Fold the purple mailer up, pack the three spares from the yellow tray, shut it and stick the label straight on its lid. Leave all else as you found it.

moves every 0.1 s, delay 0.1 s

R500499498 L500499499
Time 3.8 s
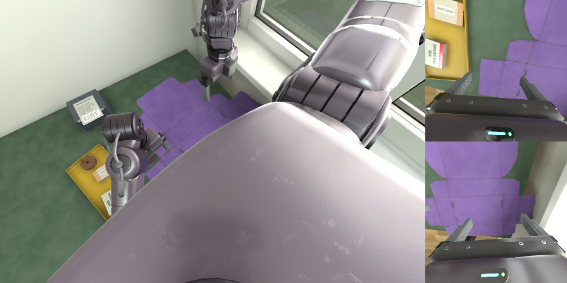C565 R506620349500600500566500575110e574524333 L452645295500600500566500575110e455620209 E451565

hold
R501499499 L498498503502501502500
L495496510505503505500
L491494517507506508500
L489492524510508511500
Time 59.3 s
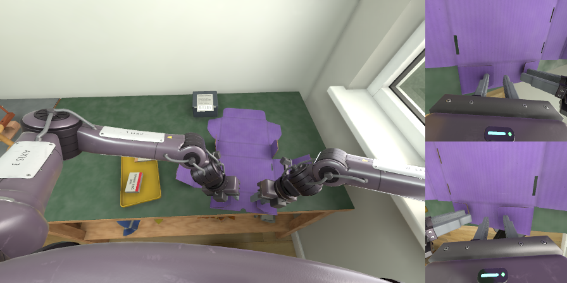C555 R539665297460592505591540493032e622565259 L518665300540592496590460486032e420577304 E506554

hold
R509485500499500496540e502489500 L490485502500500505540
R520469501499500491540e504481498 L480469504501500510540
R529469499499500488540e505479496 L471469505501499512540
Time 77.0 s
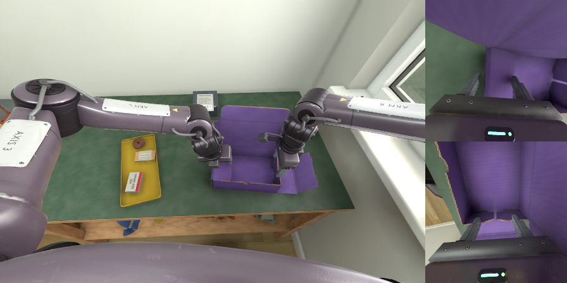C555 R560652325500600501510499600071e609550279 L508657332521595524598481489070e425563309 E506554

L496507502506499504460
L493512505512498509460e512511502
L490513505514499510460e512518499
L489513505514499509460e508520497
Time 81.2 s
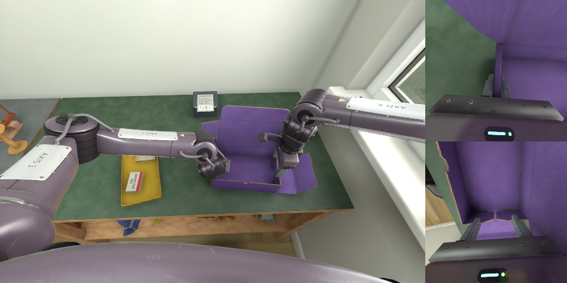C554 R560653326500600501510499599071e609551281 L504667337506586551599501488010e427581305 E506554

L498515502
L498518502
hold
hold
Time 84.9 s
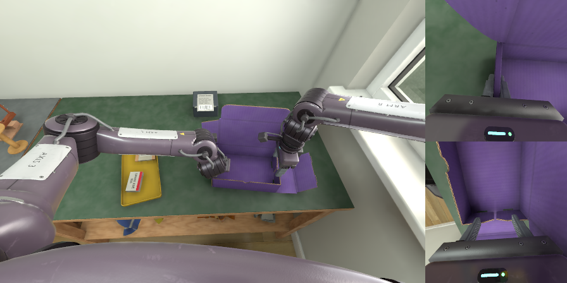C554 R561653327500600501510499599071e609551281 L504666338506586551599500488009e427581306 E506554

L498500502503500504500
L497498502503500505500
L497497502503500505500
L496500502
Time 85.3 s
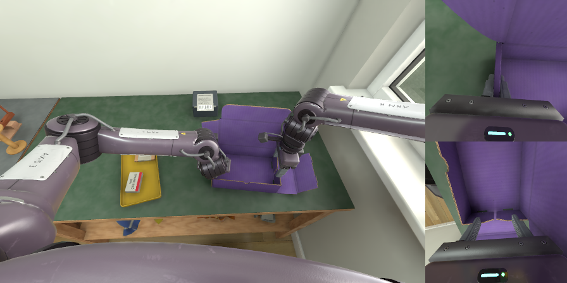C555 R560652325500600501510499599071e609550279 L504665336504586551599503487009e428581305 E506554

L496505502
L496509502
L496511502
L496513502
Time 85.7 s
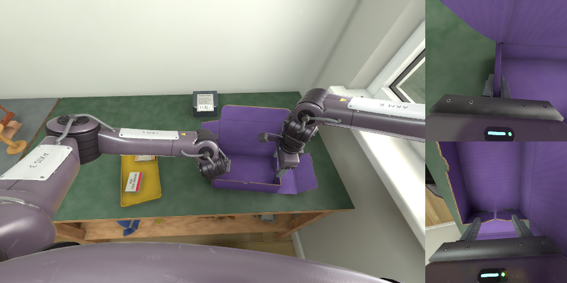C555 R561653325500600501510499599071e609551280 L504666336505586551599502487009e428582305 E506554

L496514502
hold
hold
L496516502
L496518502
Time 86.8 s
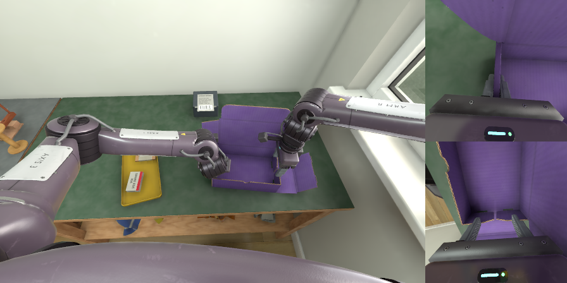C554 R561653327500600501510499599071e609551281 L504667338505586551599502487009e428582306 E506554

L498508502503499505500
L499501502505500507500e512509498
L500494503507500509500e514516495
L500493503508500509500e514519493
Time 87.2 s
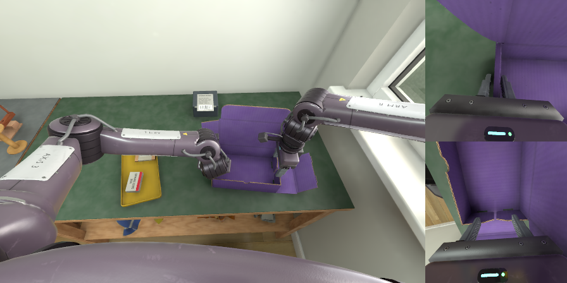C555 R561653326500600501510499600071e609551280 L503666337502585552599506486023e429583305 E506554

L498495503508499509500e514519493
L497496502505499508500e511516494
L497498501502500506500e507511494
L497500500
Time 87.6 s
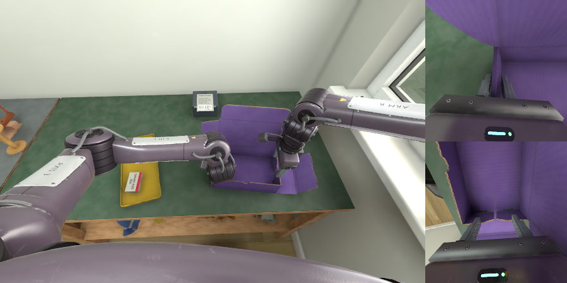C555 R560652325500600501510499600071e609550279 L502663338492580559597519487023e434590301 E506554

L497501500501499501500e499505497
L497505500e497506496
L497509500e496503498
L497512500e497501499
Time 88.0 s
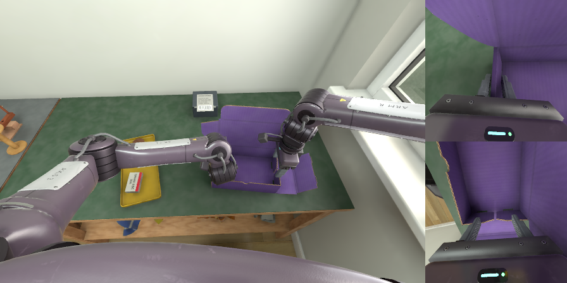C555 R560653325499600501510499600071e609551279 L502664338490579561597521488023e434594299 E506554

L498515500e498502499
L497515500e499501499
Le500500501
L497513501
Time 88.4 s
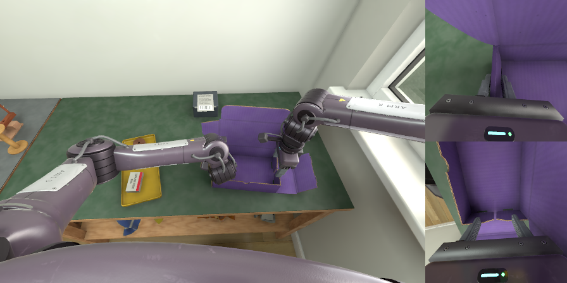C554 R561653326500600501510499600071e609551281 L503665338491580559597521487023e433595299 E506554

hold
hold
L497514502
L497516502
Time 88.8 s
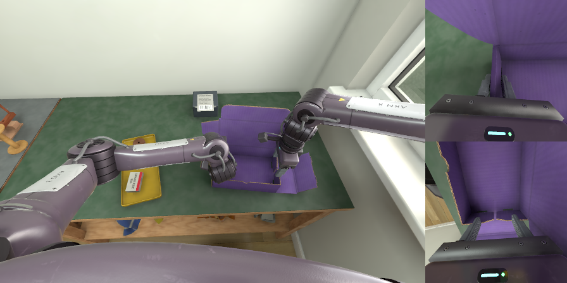C554 R560653326500600501510499600071e609551281 L503665338491581558597521487023e433595299 E506554

L497517502
L497518502
hold
hold
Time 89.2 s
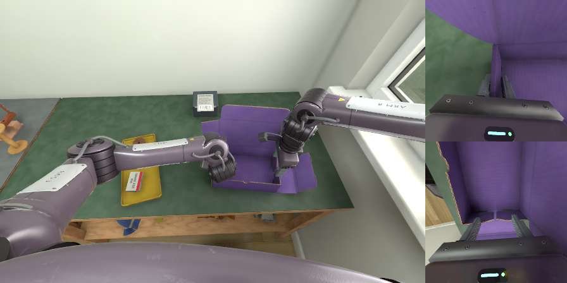C554 R561653327500600501510499600071e609551281 L503666339491581557597520487023e433595300 E506554

L497518502
L496517501
L496518501
L495518501
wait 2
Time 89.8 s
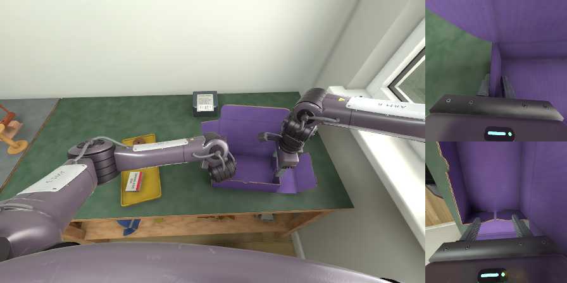C554 R560653327499600501510499600071e608551281 L502666338491582557597520487023e433595299 E506554

hold
R507501492498503500460 L497510501504500498485
R513490489498507500460 L499504502503500495500
R514486492499512501460 L502502501502499491500
R512486493498516502460 L503503499500499489500
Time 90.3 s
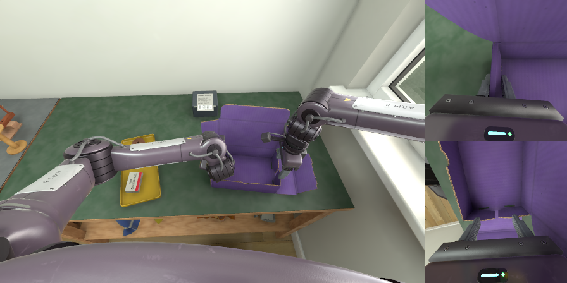C555 R563651323499600499515501599070e611550277 L502666337493583555598517486022e430594298 E506554

R511490493498518503465 L502505498499500490500
R512492494498518502500 L500506498500500494500
R513494494498517502500 L499506499500500497500
R513495495498517502500
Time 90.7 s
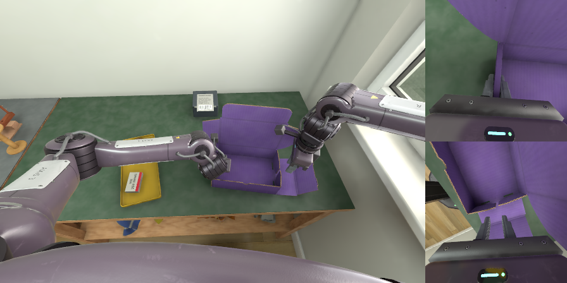C555 R569646320495600497540504592021e617549270 L504666337505585552599501488010e423590298 E506554

R513496496498518502500e508498489 L499506499
R513496497498518502500 L498506499501500501497
R512497498498517502500 L497506499
R512500499498517503500 L495506499501500500500
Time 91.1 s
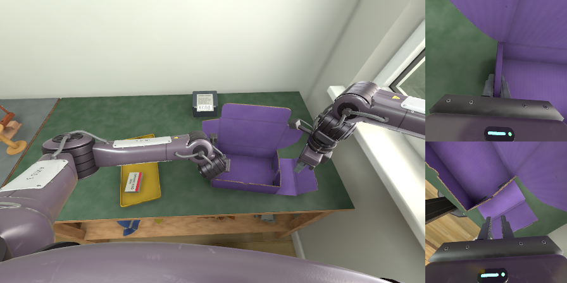C555 R575644318491600496563509577021e620549264 L504666337506585552599501487009e423590298 E506554

R510501500498517503500 L493506499
R509501501498518502500 L491506500
R509501502498518502500 L491506500
R510501502498517502500 L492506500
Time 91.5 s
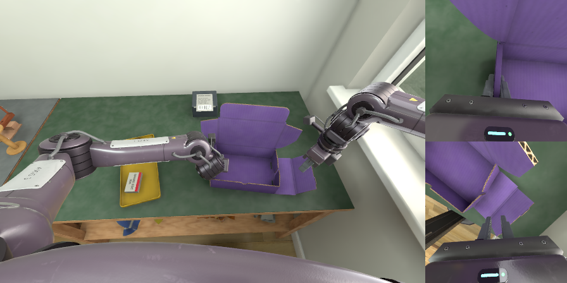C555 R580644318486599496581514557021e622550260 L502666337506585552599501487009e420589298 E506554

R512501501498517502500
R514501501498517502500
R515502501498518502500 L496506499
R514502501499518502500
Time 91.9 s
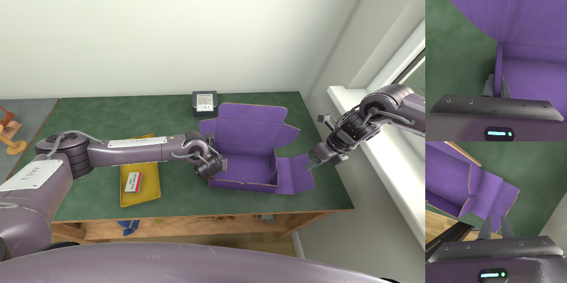C555 R586644319481598498592518533021e624552256 L501666337506585552599500488009e420589298 E506554

R514501501499517502500
R514501501498517502500e502498495
R513504501498518502500
R511509502498516503500
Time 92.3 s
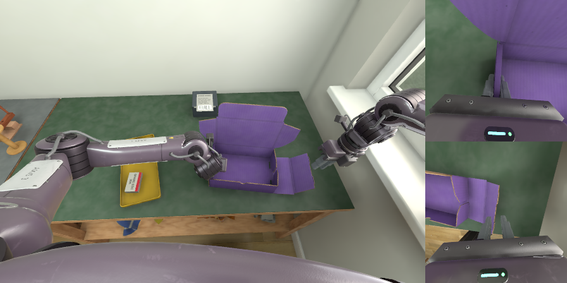C555 R592645320478597501597522507021e626552252 L501666337506585552599500488009e419589298 E506554

R508526501499510506500
R502538501501503510500
R483527501502500514500
R466507503502500516500
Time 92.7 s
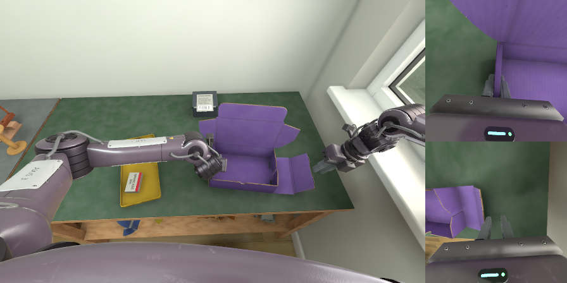C555 R596656321468595503594532491021e626557252 L501666337506585552599500488009e419589298 E506554

R467492503502500516500
R477487502502500515500
R487490501502500510500
hold
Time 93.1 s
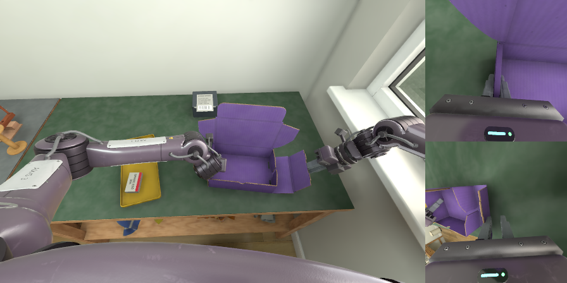C555 R585655322447585506584553492019e626560251 L500666337506585552599501488009e419589298 E506554

hold
hold
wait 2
R498499499
hold
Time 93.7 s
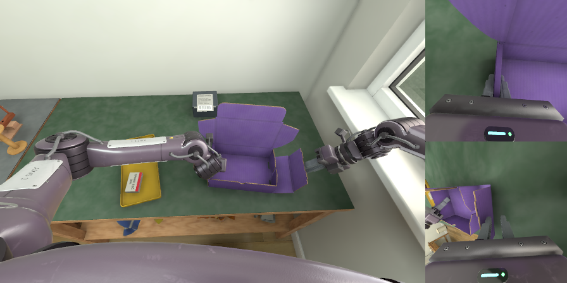C555 R584655322444583507582556493020e626560251 L500666337506585552599501488009e420589298 E506554

R498500499
R498500499
hold
hold
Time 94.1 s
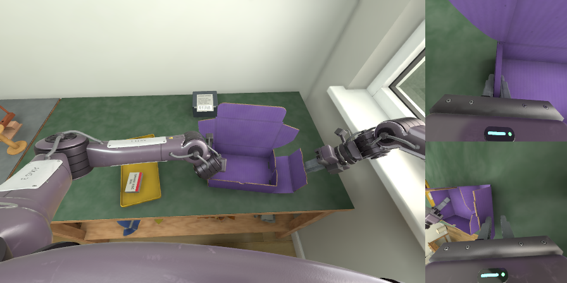C555 R583655322444583507582556492020e626560250 L500666337506585552599501488009e420589298 E506554

R489490500500500502540
R479480502500500503540
R473479503500499501540
R470483503500499499540e498495508
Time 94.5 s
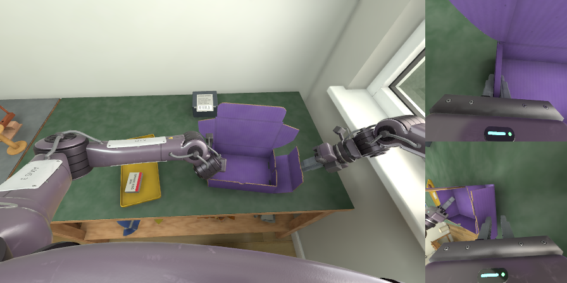C555 R579650322442581507581558492020e627559250 L500666337506585552599501487009e419589298 E506554

R467488503499500495540e495495511
R465492503499500492533e493498517
R465500503499500491500e490500523
R468508503500500491500
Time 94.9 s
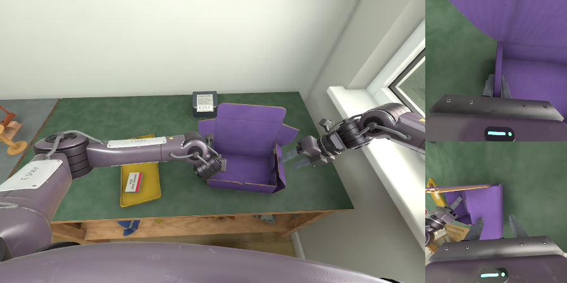C555 R565645324448585506585552492060e625558254 L500667337506585552599501487009e420589298 E506554

R477515503502501489500
R486519503504502487500
R493519504507504487500
R497518504510504487500
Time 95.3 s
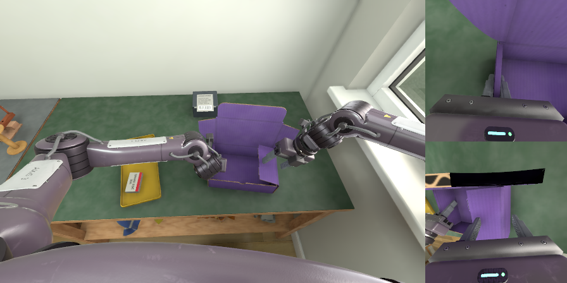C555 R555651326463593509592538492070e621559263 L501666337506585552599501487009e420589298 E506554

R498516504512504487500
R498512505511503488500
R499507503507502493500
hold
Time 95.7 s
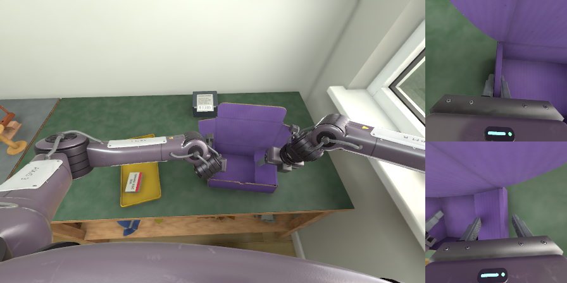C555 R554657328482595525597521491070e619562266 L501666337506585552599501487009e420589298 E506554

hold
hold
R503506502505500494460
R508511504511501489460e495504505
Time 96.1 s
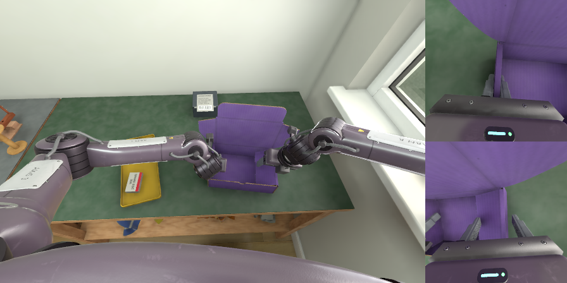C555 R554658328484595528598519490070e619562266 L501666337506585552599501487009e420589298 E506554

R510513503513502488460e496505504
R512512503512502489500
R508511503512501491460
R504509504511500493469
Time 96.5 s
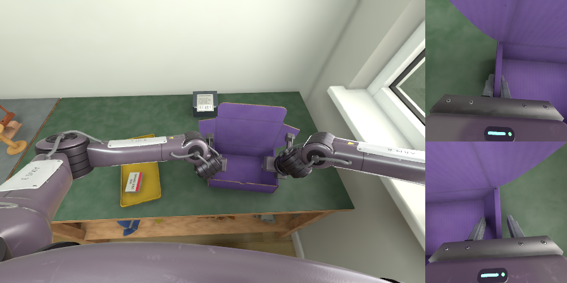C555 R558663330500590544599505490041e618564267 L501666337506585552599501487009e420589298 E506554

R505508502
R507507500501501497500
R506507500
R504506500
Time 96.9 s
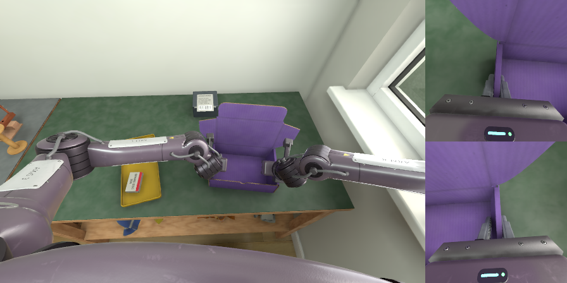C555 R559664331505585553599501490017e618566267 L501666338506585552599500488009e420589299 E506554

R502505499499499499494
hold
hold
hold
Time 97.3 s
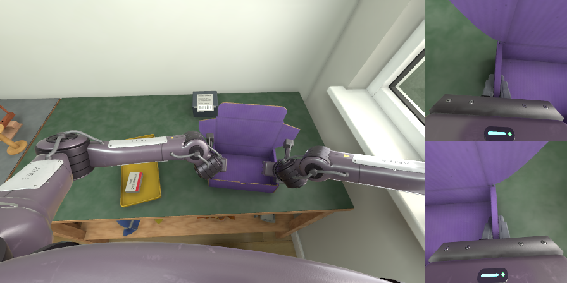C555 R559665331506585553599500490010e618566267 L501666337506585552599501488009e420589298 E506554

hold
R501501500500500494513
R502499501502500488500
R503496503503500487500
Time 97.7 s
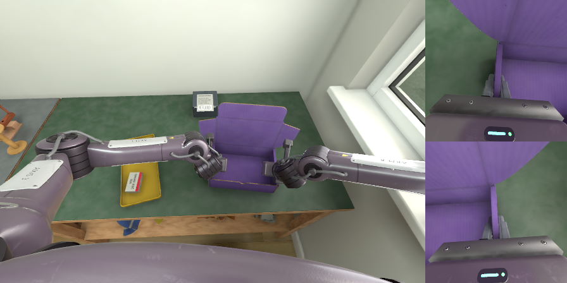C555 R559665331509584553599496489011e616567268 L501666337506585552599501488009e420589298 E506554

R504495503504500488500
R503496501503500491500
R504498500501500494500e493500508
R504500500500500496500e495500506
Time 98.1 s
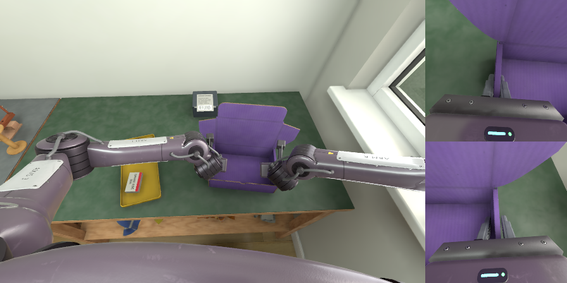C555 R561664331521580557598481490024e613569272 L501666337506585552599501488009e420589298 E506554

R504502500 Le500496503
R504505500
R504509500
R504513499
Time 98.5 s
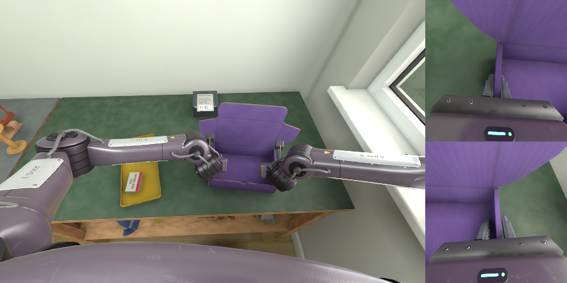C555 R561664332523579557597479490024e612569273 L501666337506585552599500488009e421588299 E506554

R505515499
R505514499
hold
hold
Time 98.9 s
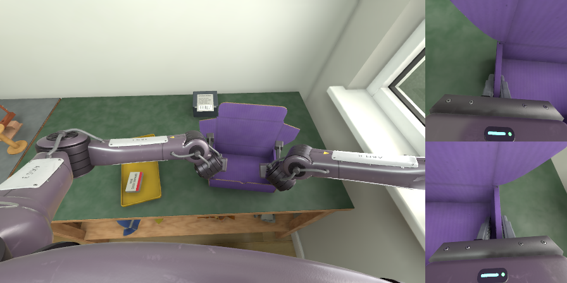C554 R561665332523580556597479490024e612570274 L502666338506585552599500488009e421588300 E506554

hold
R503504500501500499534 L499506500
R500497500 L500506501501501501500
R498494499501501505500 L500506501
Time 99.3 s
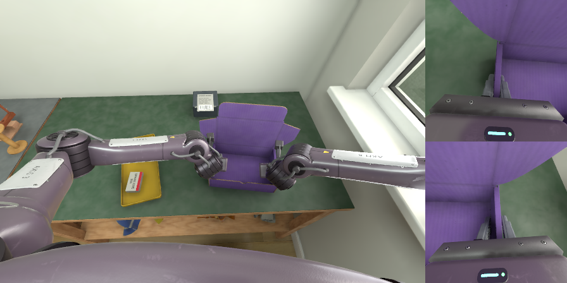C554 R562665332522581555597479490024e612570274 L502666338506585552599500488009e421588299 E506554

R495492496500501512500e514488487
R495486490497501515500e519484481
R495479485495500514500e519484478
R497467483496500509500e516483480
